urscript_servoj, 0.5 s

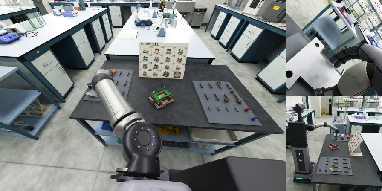R joints 102 48 -38 48 99 -58 -110, 482 -610 40, 29 0 -96, 96 -1 29, 52, tips 12 7 105, 20 72 105, 5 71 105, -8 34 56. Torso joints 712. Base. Head -86 49. Camera 56 -81 602, 5 -66 -75, -100 -7 0
servoj([1.7882, 0.8308, -0.6580, 0.8303, 1.7318, -1.0196, -1.9230])
rq_move(91)
set_thumb([0.012, 0.007, 0.105])
set_index([0.020, 0.072, 0.105])
set_middle([0.005, 0.071, 0.105])
set_ring([-0.008, 0.034, 0.056])
set_torso([0.712])
set_base([0.000, 0.000, 0.0000])
set_head([-1.4987, 0.8517])

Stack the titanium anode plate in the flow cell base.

servoj([1.7587, 0.8375, -0.6355, 0.8065, 1.7362, -1.0131, -1.9200])
rq_move(89)
set_thumb([0.013, 0.007, 0.105])
set_head([-1.4975, 0.8514])
